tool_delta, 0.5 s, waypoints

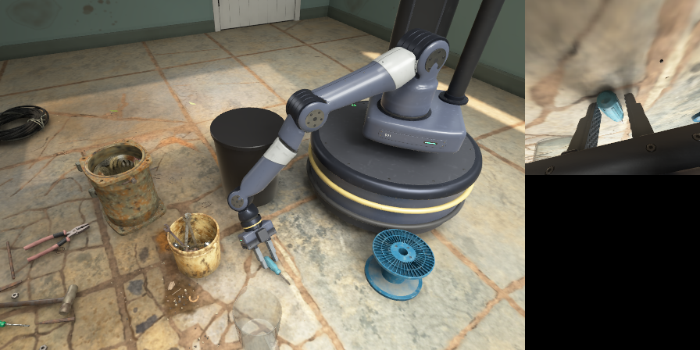R 20 872 611, 40 76 -51, 78 0 62, 33. Camera 889, 0 64 77, 100 0 0

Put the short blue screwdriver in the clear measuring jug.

R500500500500500500467
